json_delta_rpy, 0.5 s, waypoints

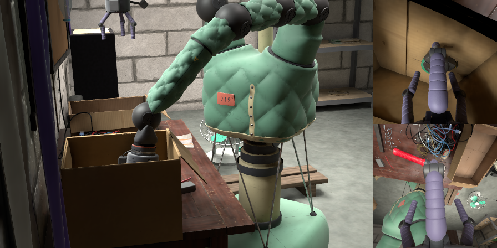R 289 -402 417, 0 0 -100, 0 -100 0, 102. L 685 -28 35, 23 1 -97, -97 -1 -23, 78. Camera 1621 764 639, -79 -54 -29, -55 83 -2

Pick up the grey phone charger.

{"right": {"position": {"x": -0.2, "y": 0.0, "z": 0.1}, "rotation": {"roll": -0.1, "pitch": -0.1, "yaw": 0.0}}, "left": {"position": {"x": -1.0, "y": 0.4, "z": 175.2}, "rotation": {"roll": -1.3, "pitch": 0.7, "yaw": 3.2}}}
